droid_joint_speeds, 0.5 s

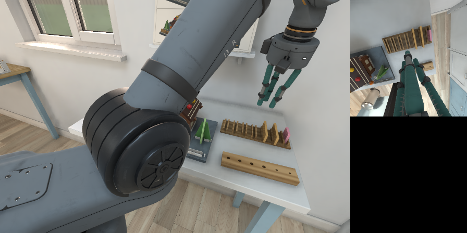R joints 45 -14 38 68 -16 79 -83, 598 -326 997, 17 2 -99, 46 -88 6, 27. Torso joints 734. Base. Camera 48 -207 1248, 77 29 -56, 36 -93 1

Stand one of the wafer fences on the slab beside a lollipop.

[-0.09, 0.20, 0.42, -0.28, 0.10, -0.22, 0.63, 0.79, 0.000, 0.000, 0.000, 0.000]
